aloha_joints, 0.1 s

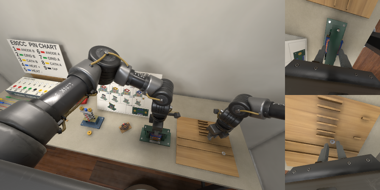R joints 81 37 -118 89 -56 -7 -62, 504 -315 44, 0 0 -100, 41 -91 0, 24. L joints 86 -2 -115 90 -65 -4 92, 454 2 106, 0 -1 -100, -100 0 0, 43. Torso joints 844. Base. Camera 127 16 738, 65 13 -74, 20 -98 0
[1.505, -0.042, -2.007, 1.574, -1.130, -0.065, 1.614, 0.39, 1.405, 0.639, -2.065, 1.560, -0.977, -0.129, -1.080, 0.22, 0.844, 0.000, 0.000, 0.000]

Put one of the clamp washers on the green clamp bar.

[1.505, -0.042, -2.006, 1.574, -1.130, -0.065, 1.614, 0.43, 1.399, 0.638, -2.066, 1.555, -0.971, -0.132, -1.083, 0.22, 0.844, 0.000, 0.000, 0.000]
